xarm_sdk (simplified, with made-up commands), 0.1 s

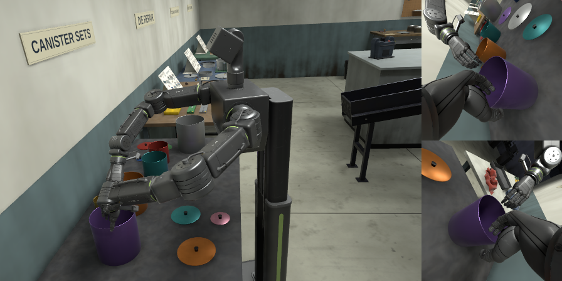R 558 10 207, 26 0 -97, 0 100 0, 40, tips 12 13 104, 18 65 105, 3 66 105, -10 66 102, -23 68 92. L 557 206 207, 26 0 -96, 0 100 0, 40, tips 13 -13 104, 18 -65 105, 3 -66 105, -10 -66 102, -23 -68 92. Base. Camera 344 1143 908, -14 -90 -41, -98 18 -5
right.set_servo_cartesian([558.0, 9.9, 206.9, 179.9, 15.0, 179.7])
right.set_gripper_position(421)
right.move_thumb(12.5, 13.0, 104.3)
right.move_index(17.6, 65.2, 105.1)
right.move_middle(3.4, 65.9, 104.8)
right.move_ring(-10.4, 66.1, 102.3)
right.move_little(-23.1, 67.7, 91.8)
left.set_servo_cartesian([556.9, 206.1, 206.9, 179.9, 15.2, 180.0])
left.set_gripper_position(420)
left.move_thumb(12.6, -13.1, 104.3)
left.move_index(17.6, -65.2, 105.1)
left.move_middle(3.4, -65.8, 104.8)
left.move_ring(-10.4, -66.2, 102.2)
left.move_little(-23.0, -67.7, 91.8)
base.move(0.0, 0.0, 0.0)

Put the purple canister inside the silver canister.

right.set_servo_cartesian([560.5, 10.4, 205.5, 179.9, 14.8, 179.7])
right.set_gripper_position(424)
right.move_thumb(12.1, 12.7, 104.6)
right.move_index(17.6, 65.4, 105.1)
right.move_middle(3.4, 66.0, 104.8)
right.move_ring(-10.5, 65.9, 102.3)
right.move_little(-22.9, 68.5, 91.8)
left.set_servo_cartesian([559.2, 206.5, 205.3, 179.9, 15.1, 180.0])
left.set_gripper_position(423)
left.move_thumb(12.2, -12.8, 104.6)
left.move_index(17.6, -65.4, 105.1)
left.move_middle(3.4, -65.9, 104.8)
left.move_ring(-10.5, -66.1, 102.2)
left.move_little(-22.9, -68.5, 91.8)
base.move(0.2, 0.0, 0.0)
